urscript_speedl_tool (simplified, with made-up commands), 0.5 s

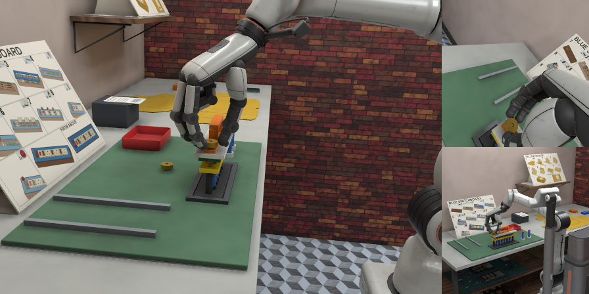R -8 237 801, 1 100 -1, -94 1 -35, 25, tips 21 43 176, 34 89 178, 9 90 178, -14 60 79, -31 59 72. Base. Camera 368, 1 30 95, 100 -4 0

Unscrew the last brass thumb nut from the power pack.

speedl(in_tool([0.001, 0.000, 0.000, 0.01, 0.00, 1.19]), a=5)
rq_move(203)
set_thumb([0.000, 0.000, 0.000])
set_index([0.000, 0.004, 0.000])
set_middle([0.000, 0.000, 0.000])
set_ring([0.000, -0.005, 0.021])
set_little([0.001, -0.007, 0.018])
set_base([0.000, 0.000, 0.000])
